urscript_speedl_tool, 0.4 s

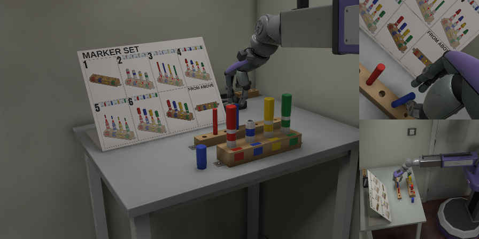R 147 309 1028, 0 100 0, -56 0 83, 22, tips 15 29 122, 24 66 123, 6 66 123, -8 31 78, -18 32 70. Base. Camera 425, -2 33 94, 100 5 0

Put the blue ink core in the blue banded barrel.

speedl(in_tool([0.001, 0.000, 0.045, 0.00, 0.00, 0.00]), a=5)
rq_move(195)
set_thumb([0.000, 0.000, 0.000])
set_index([0.000, 0.001, 0.000])
set_middle([0.000, 0.000, 0.000])
set_ring([0.000, 0.000, 0.000])
set_little([0.000, 0.000, 0.000])
set_base([0.000, 0.000, 0.000])
